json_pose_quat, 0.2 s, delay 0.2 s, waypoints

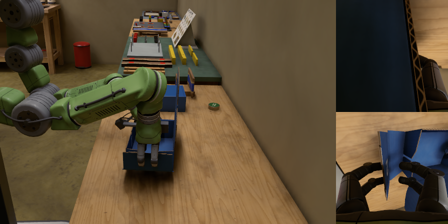R 532 -205 107, 3 24 -97, 9 97 24, 28, tips 19 -22 131, 18 22 130, -18 22 130, -18 -22 131. L 580 94 28, 67 -4 -74, 6 100 0, 5, tips 18 12 129, 18 -9 127, -18 -10 128, -18 12 129. Base. Camera 516 -962 603, 8 90 -42, 100 -7 4
{"right": {"position": [0.532, -0.205, 0.107], "rotation": [0.010, 0.047, 0.992, 0.120], "gripper": 0.028, "thumb": [0.019, -0.022, 0.131], "index": [0.018, 0.022, 0.130], "middle": [-0.018, 0.022, 0.130], "ring": [-0.018, -0.022, 0.131]}, "left": {"position": [0.580, 0.094, 0.028], "rotation": [0.362, 0.028, 0.932, -0.012], "gripper": 0.005, "thumb": [0.018, 0.012, 0.129], "index": [0.018, -0.009, 0.127], "middle": [-0.018, -0.010, 0.128], "ring": [-0.018, 0.012, 0.129]}, "base": [0.000, 0.000, 0.000]}

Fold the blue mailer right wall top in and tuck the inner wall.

{"right": {"position": [0.540, -0.128, 0.141], "rotation": [0.008, 0.048, 0.986, 0.159], "gripper": 0.029, "middle": [-0.018, 0.022, 0.131], "ring": [-0.018, -0.022, 0.130]}, "left": {"position": [0.580, 0.094, 0.018], "rotation": [0.372, 0.022, 0.928, -0.011], "gripper": 0.000, "thumb": [0.018, 0.007, 0.126], "index": [0.018, -0.003, 0.125], "middle": [-0.018, -0.002, 0.125], "ring": [-0.018, 0.002, 0.124]}}
